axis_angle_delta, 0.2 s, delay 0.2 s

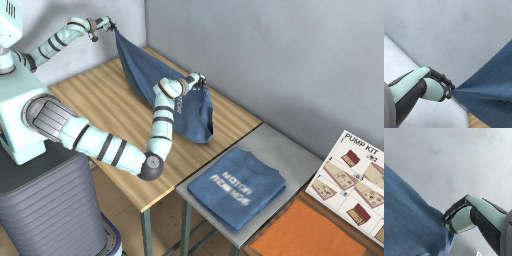R 592 -288 342, 61 0 -80, 80 -1 61, 0, tips 10 36 102, 16 48 104, 2 49 105. L 593 295 342, 60 7 -79, -79 -9 -61, 0, tips 14 -50 97, 20 -51 107, 4 -37 101. Base. Camera -227 -1027 1174, 53 49 -69, 71 -70 5

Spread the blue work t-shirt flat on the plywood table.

right position: -3.3 0.0 -2.7; rotation: 0.16 0.99 0.01 1.6; thumb: 0.6 2.7 -1.5; index: 0.1 -1.9 -0.9; middle: 0.1 -1.1 -0.5
left position: -3.2 0.1 -2.8; rotation: 0.02 0.84 0.54 1.7; thumb: 0.3 -1.2 -0.8; index: -0.4 2.5 -1.2; middle: 0.0 0.1 -0.1
base: 0.0 0.0 0.0
